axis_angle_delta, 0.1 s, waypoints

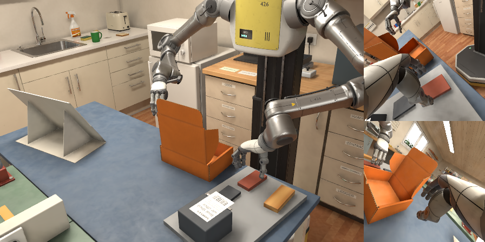R 518 -207 1004, 37 29 -88, 69 55 47, 43, tips 14 22 135, 25 81 135, 6 80 136, -11 81 132. L 514 244 911, 0 -2 -100, 10 99 -2, 74, tips 11 -5 134, 25 -95 136, 7 -96 136, -11 -97 131. Base. Camera 1350 741 1592, -63 -63 -45, -68 73 -6

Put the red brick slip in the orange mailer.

right position: 0.0 -0.1 0.0; rotation: -0.22 -0.98 -0.03 0.1; gripper: 4.3; thumb: 0.0 0.0 0.0; index: 0.0 0.0 0.0; middle: 0.0 0.0 0.0; ring: 0.0 -0.1 0.0
left position: 0.0 0.2 0.0; thumb: 0.0 0.0 0.0; index: 0.0 0.0 0.0; middle: 0.0 0.0 0.0; ring: 0.0 0.0 0.0
base: 0.0 0.0 0.0
